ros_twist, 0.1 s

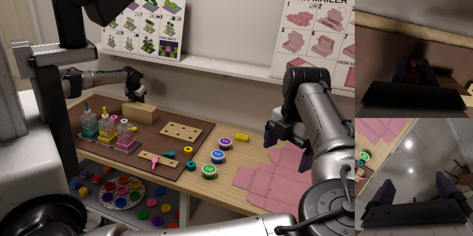R 560 -187 327, 0 0 -100, 0 -100 0, 94. L 553 710 60, 24 17 -96, 57 -82 0, 31. Base. Camera 70 -513 728, 44 74 -51, 87 -50 1

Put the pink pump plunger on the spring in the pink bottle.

right_twist: {linear: {x: 0.000, y: 0.000, z: 0.000}, angular: {x: 0.00, y: 0.00, z: 0.00}}
right_gripper: {position: 0.094}
left_twist: {linear: {x: 0.006, y: -0.004, z: -0.014}, angular: {x: 0.00, y: 0.00, z: 0.00}}
left_gripper: {position: 0.018}
cmd_vel: {linear: {x: 0.000, y: 0.000}, angular: {z: 0.00}}
